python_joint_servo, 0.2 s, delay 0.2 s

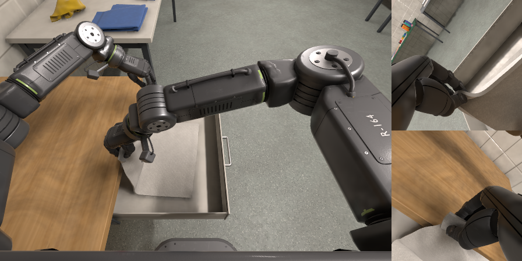R joints 87 6 -99 106 71 -43 21, 353 183 897, 0 6 -100, 6 100 6, 0, tips 15 39 102, 16 50 106, 4 44 104, -11 42 103, -23 43 92. L joints 71 38 -67 67 110 -72 -76, 602 165 901, 14 -11 -98, 7 99 -10, 0, tips 16 -41 102, 20 -48 106, 3 -43 104, -10 -41 102, -23 -42 91. Torso joints 674. Base. Head 0 55. Camera 127 2 1333, 57 0 -82, 0 -100 0
right.servo_j([1.527, 0.106, -1.736, 1.845, 1.246, -0.744, 0.358])
right.gripper.move(0.000)
right.move_thumb(0.015, 0.039, 0.102)
right.move_index(0.016, 0.050, 0.106)
right.move_middle(0.004, 0.044, 0.104)
right.move_ring(-0.011, 0.042, 0.103)
right.move_little(-0.023, 0.043, 0.092)
left.servo_j([1.232, 0.663, -1.167, 1.167, 1.920, -1.256, -1.329])
left.gripper.move(0.000)
left.move_thumb(0.016, -0.041, 0.102)
left.move_index(0.020, -0.048, 0.106)
left.move_middle(0.003, -0.043, 0.104)
left.move_ring(-0.010, -0.041, 0.102)
left.move_little(-0.023, -0.042, 0.091)
torso.move(0.674)
base.move(0.000, 0.000, 0.000)
head.move(0.002, 0.961)

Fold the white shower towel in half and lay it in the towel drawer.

right.servo_j([1.509, 0.089, -1.749, 1.824, 1.223, -0.745, 0.371])
right.move_thumb(0.017, 0.062, 0.088)
right.move_index(0.017, 0.029, 0.097)
right.move_middle(0.004, 0.039, 0.101)
right.move_ring(-0.011, 0.042, 0.102)
left.servo_j([1.222, 0.656, -1.174, 1.155, 1.905, -1.251, -1.339])
left.move_thumb(0.017, -0.065, 0.087)
left.move_index(0.016, -0.028, 0.097)
left.move_middle(0.004, -0.038, 0.101)
head.move(0.001, 0.960)
